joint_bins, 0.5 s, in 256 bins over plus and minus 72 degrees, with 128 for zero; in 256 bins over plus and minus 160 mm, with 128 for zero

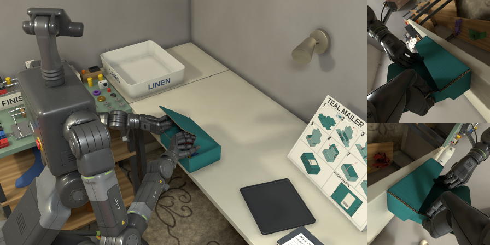R joints -2 28 -32 120 -5 -18 -64, 450 -92 863, 99 -8 -8, 8 99 -8, 0, tips 16 31 123, 20 44 123, 3 43 124, -12 56 120, -27 65 109. L joints -1 29 -35 120 -20 -20 -49, 446 92 862, 99 12 -8, -11 99 7, 0, tips 16 -31 123, 20 -44 123, 6 -43 123, -12 -57 120, -28 -49 110. Torso joints 286. Base. Camera -192 -1135 1894, 39 69 -60, 86 -51 -2

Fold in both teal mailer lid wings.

125 127 130 125 125 136 127 0 127 120 133 128 131 131 129 129 129 128 129 129 128 127 128 124 126 132 125 123 136 128 0 127 136 133 129 125 130 127 127 129 128 129 128 128 128 128 128 128 128 128
